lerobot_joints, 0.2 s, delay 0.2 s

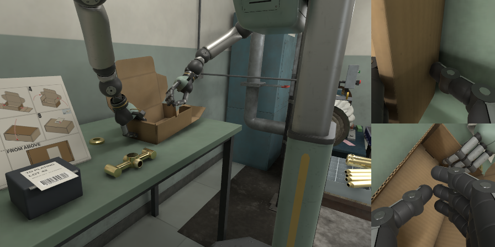R joints 65 47 -105 103 -21 12 86, 438 -26 141, -1 79 -61, 63 48 61, 0, tips 0 -10 145, 23 7 147, 0 8 147, -23 7 147. L joints 68 40 -114 83 -31 10 42, 497 147 29, 0 -48 -88, -1 88 -48, 4, tips 0 4 142, 23 -17 146, 0 -17 145, -23 -17 146. Torso joints 888. Base. Camera -155 791 336, 52 -81 -28, -84 -55 2
{"right_j1.pos": 64.6, "right_j2.pos": 47.1, "right_j3.pos": -105.5, "right_j4.pos": 102.7, "right_j5.pos": -20.7, "right_j6.pos": 12.1, "right_j7.pos": 86.0, "right_grip.pos": 0, "right_thumb_x.pos": 0.0, "right_thumb_y.pos": -9.7, "right_thumb_z.pos": 144.6, "right_index_x.pos": 23.0, "right_index_y.pos": 7.2, "right_index_z.pos": 146.7, "right_middle_x.pos": 0.0, "right_middle_y.pos": 7.5, "right_middle_z.pos": 146.7, "right_ring_x.pos": -23.0, "right_ring_y.pos": 7.4, "right_ring_z.pos": 147.0, "left_j1.pos": 68.5, "left_j2.pos": 40.2, "left_j3.pos": -113.9, "left_j4.pos": 83.0, "left_j5.pos": -31.3, "left_j6.pos": 9.6, "left_j7.pos": 42.4, "left_grip.pos": 3, "left_thumb_x.pos": 0.0, "left_thumb_y.pos": 4.3, "left_thumb_z.pos": 141.5, "left_index_x.pos": 23.0, "left_index_y.pos": -17.4, "left_index_z.pos": 145.5, "left_middle_x.pos": 0.0, "left_middle_y.pos": -17.4, "left_middle_z.pos": 145.2, "left_ring_x.pos": -23.0, "left_ring_y.pos": -17.0, "left_ring_z.pos": 145.9, "t1.pos": 887.9, "forward.pos": 0.0, "left.pos": 0.0, "turn_left.pos": 0.0}

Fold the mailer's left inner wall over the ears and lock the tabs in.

{"right_j1.pos": 74.6, "right_j2.pos": 30.5, "right_j3.pos": -110.0, "right_j4.pos": 106.5, "right_j5.pos": -34.2, "right_j6.pos": -7.9, "right_j7.pos": 80.7, "right_grip.pos": 0, "right_thumb_x.pos": 0.0, "right_thumb_y.pos": 3.3, "right_thumb_z.pos": 139.1, "right_index_x.pos": 23.0, "right_index_y.pos": -1.2, "right_index_z.pos": 143.6, "right_middle_x.pos": 0.0, "right_middle_y.pos": -1.4, "right_middle_z.pos": 144.2, "right_ring_x.pos": -23.0, "right_ring_y.pos": -1.3, "right_ring_z.pos": 143.9, "left_j1.pos": 69.6, "left_j2.pos": 38.4, "left_j3.pos": -114.6, "left_j4.pos": 83.8, "left_j5.pos": -34.4, "left_j6.pos": 5.5, "left_j7.pos": 44.5, "left_grip.pos": 0, "left_thumb_x.pos": 0.0, "left_thumb_y.pos": -13.4, "left_thumb_z.pos": 131.2, "left_index_x.pos": 23.0, "left_index_y.pos": -6.0, "left_index_z.pos": 141.0, "left_middle_x.pos": 0.0, "left_middle_y.pos": -7.2, "left_middle_z.pos": 141.7, "left_ring_x.pos": -23.0, "left_ring_y.pos": -5.3, "left_ring_z.pos": 142.1, "t1.pos": 887.6, "forward.pos": 0.0, "left.pos": -0.1, "turn_left.pos": 0.0}
